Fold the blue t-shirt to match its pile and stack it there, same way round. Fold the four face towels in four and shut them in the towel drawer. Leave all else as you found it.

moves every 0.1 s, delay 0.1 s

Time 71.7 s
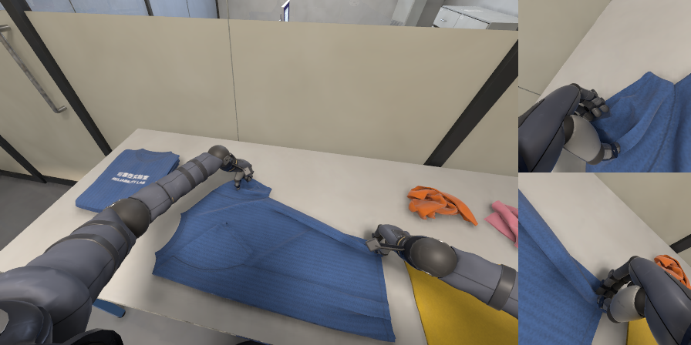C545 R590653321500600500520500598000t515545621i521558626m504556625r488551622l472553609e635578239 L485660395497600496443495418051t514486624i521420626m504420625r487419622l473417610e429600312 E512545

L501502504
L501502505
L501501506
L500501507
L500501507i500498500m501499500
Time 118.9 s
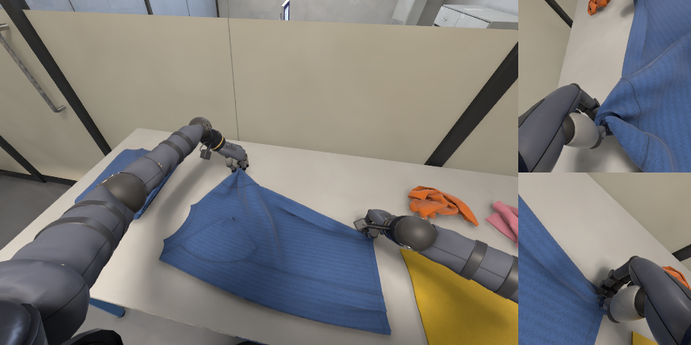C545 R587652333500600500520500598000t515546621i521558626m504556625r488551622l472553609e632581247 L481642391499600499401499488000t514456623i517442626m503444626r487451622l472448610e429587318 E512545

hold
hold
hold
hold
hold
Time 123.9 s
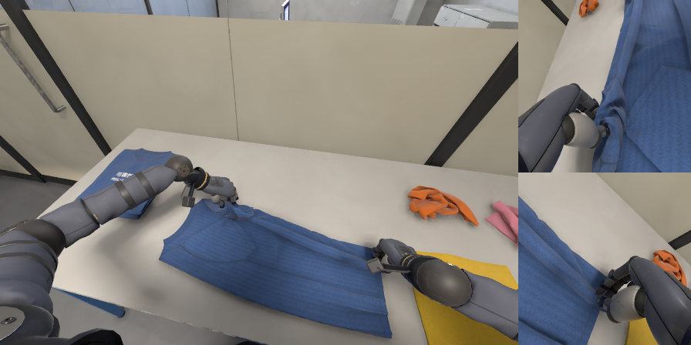C545 R584649307500600499520500598000t515546621i521558626m504556625r488551622l472553609e637576231 L473648355500600501403500477000t514455623i516441626m503444626r487451622l472449610e395594294 E512545

hold
hold
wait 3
B498500500
B490500500
B476500500
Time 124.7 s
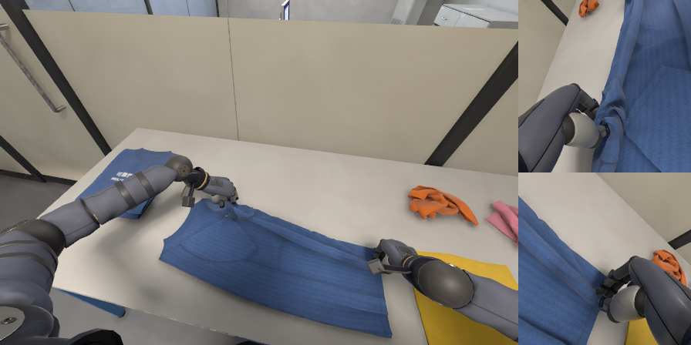C546 R584649306500600499520501598000t515546621i521558626m504556625r488551622l472553609e637575230 L473648355500600501403500477000t514455623i516441626m503444626r487451622l472449610e395594294 E512545

B462500500
B452500501
R498496489 B445500501
B442500501
B444500500
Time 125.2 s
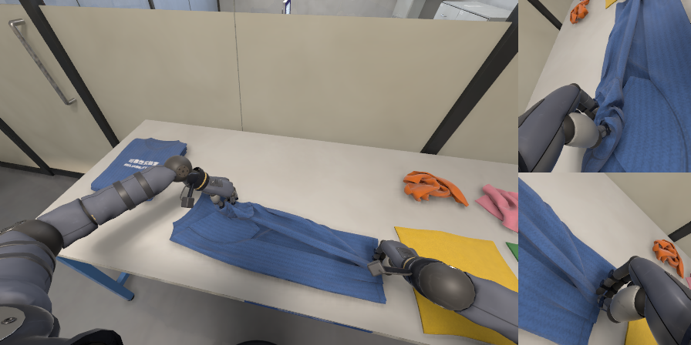C546 R584649305500600499520501598000t515546621i521558626m504556625r488551622l472553609e638575232 L473648354500600501403500477000t514455623i516441626m503444626r487451622l472449610e394594296 E512545

B451500500
B462500500
B476500500
B490500500
hold
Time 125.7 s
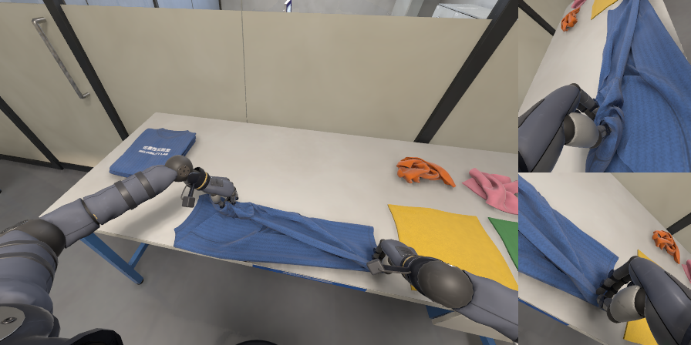C545 R584649307500600500520500598000t515546621i521558626m504556625r488551622l472553609e638576232 L474648355500600501403501477000t514455623i516441626m503444626r487451622l472449610e395594295 E512545

hold
hold
hold
hold
hold
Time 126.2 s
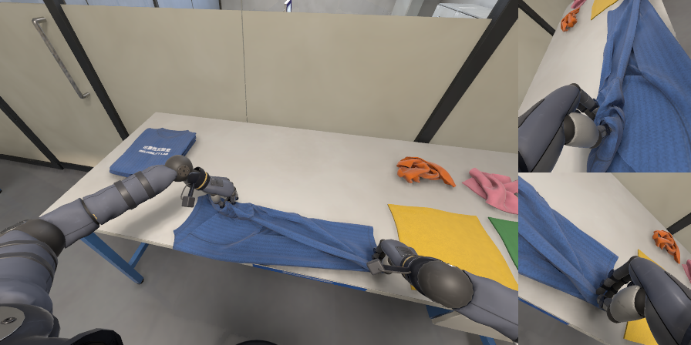C545 R584649307500600500520500598000t515546621i521558626m504556625r488551622l472553609e637576231 L474648355500600501403501477000t514455623i516441626m503444626r487451622l472449610e395594295 E512545

hold
hold
hold
L500498497500500500500 B499500500
B493500500
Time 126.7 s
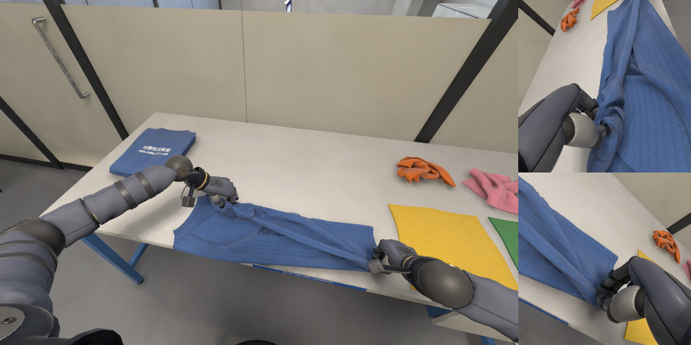C545 R584649307500600500520500598000t515546621i521558626m504556625r488551622l472553609e637576230 L474648355500600501403501477000t514455623i516441626m503444626r487451622l472449610e395594294 E512545

B481500500
B467500499
B456500499
B447500499
B441500499
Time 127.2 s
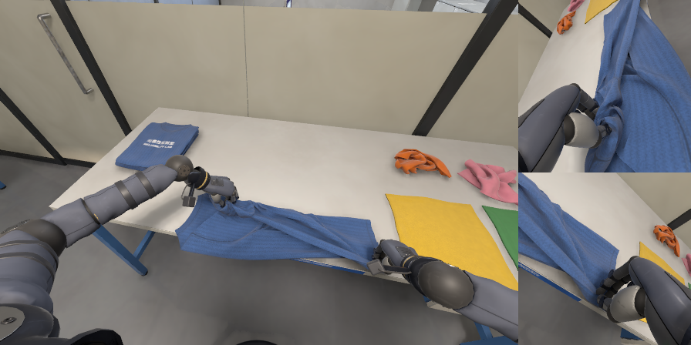C546 R584649305500600499520501598000t515546621i521558626m504556625r488551622l472553609e637575231 L474649354501600501403501477000t514455623i516441626m503444626r487451622l472449610e395594295 E512545

L498495490 B439500499
B441500499
B446500499
B453500499
B463500500
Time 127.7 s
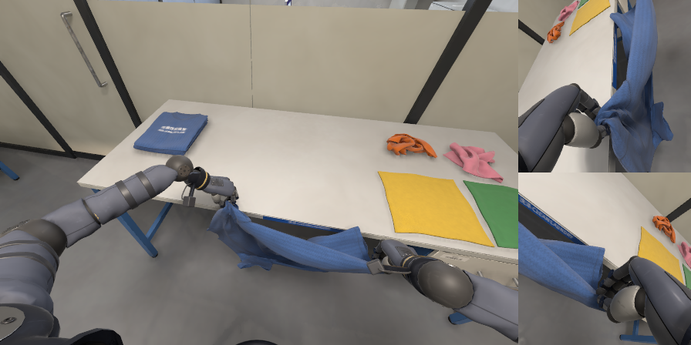C545 R584649307500600500520500598000t515546621i521558626m504556625r488551622l472553609e638576233 L474648356501600501403501477000t514455623i516441626m503444626r487451622l472449610e396594297 E512545

B476500500
B489500500
hold
hold
hold
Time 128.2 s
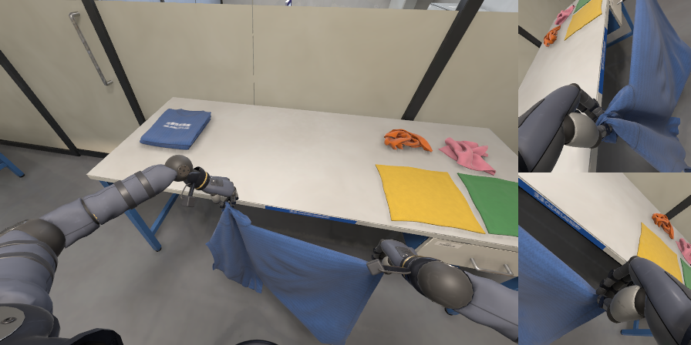C545 R584649307500600500520500598000t515546621i521558626m504556625r488551622l472553609e637576231 L474648355500600501403501477000t514455623i516441626m503444626r487451622l472449610e395594295 E512545

hold
hold
hold
hold
hold
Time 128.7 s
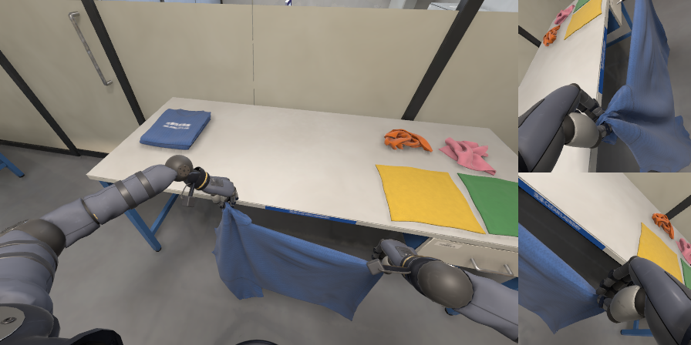C545 R584649307500600500520500598000t515546621i521558626m504556625r488551622l472553609e637576231 L474648355500600501403501477000t514455623i516441626m503444626r487451622l472449610e395594295 E512545

hold
hold
hold
hold
hold
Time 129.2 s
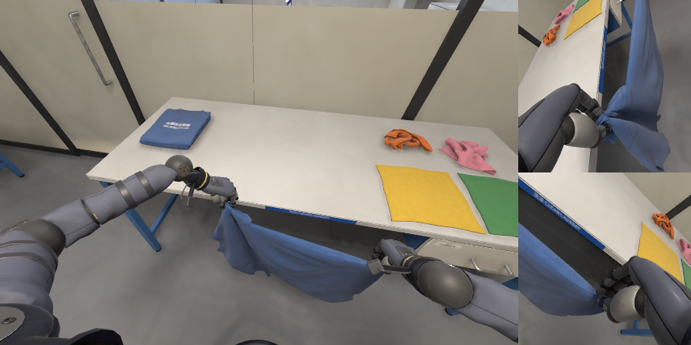C545 R584649307500600500520500598000t515546621i521558626m504556625r488551622l472553609e637576231 L474648355500600501403500477000t514455623i516441626m503444626r487451622l472449610e395594295 E512545

hold
hold
hold
R500500500
hold
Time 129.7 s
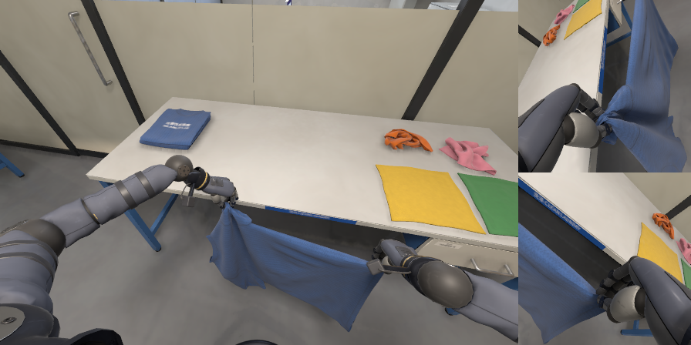C545 R584649307500600500520500598000t515546621i521558626m504556625r488551622l472553609e637576231 L474648355500600501403500477000t514455623i516441626m503444626r487451622l472449610e395594295 E512545

hold
hold
hold
hold
hold
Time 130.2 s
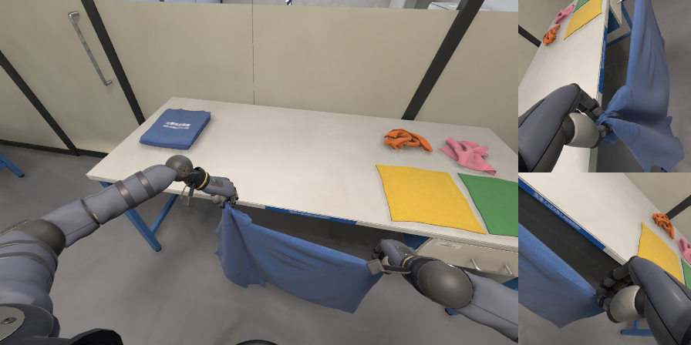C545 R584649307500600500520500598000t515546621i521558626m504556625r488551622l472553609e637576231 L474648355500600501403500477000t514455623i516441626m503444626r487451622l472449610e395594295 E512545

hold
hold
hold
hold
hold
